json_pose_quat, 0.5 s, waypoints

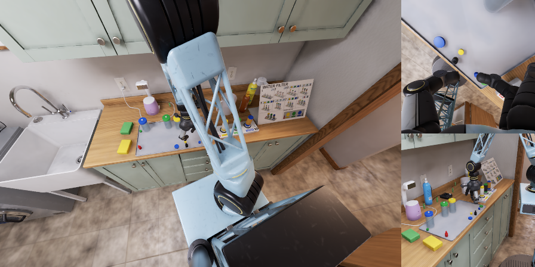R 505 27 1001, 0 -1 -100, 49 -87 1, 34, tips 0 -30 158, 30 125 157, 0 28 160, -30 125 157. Camera 6 173 1733, 53 -24 -81, -41 -91 0
{"arm": {"position": [0.505, 0.027, 1.001], "rotation": [0.004, 0.967, 0.254, -0.002], "gripper": 0.034, "thumb": [0.000, -0.030, 0.158], "index": [0.030, 0.125, 0.157], "middle": [0.000, 0.028, 0.160], "ring": [-0.030, 0.125, 0.157]}}

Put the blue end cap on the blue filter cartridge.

{"arm": {"position": [0.511, 0.127, 0.953], "rotation": [0.002, 0.994, 0.106, -0.001], "index": [0.030, 0.124, 0.157], "ring": [-0.030, 0.124, 0.157]}}
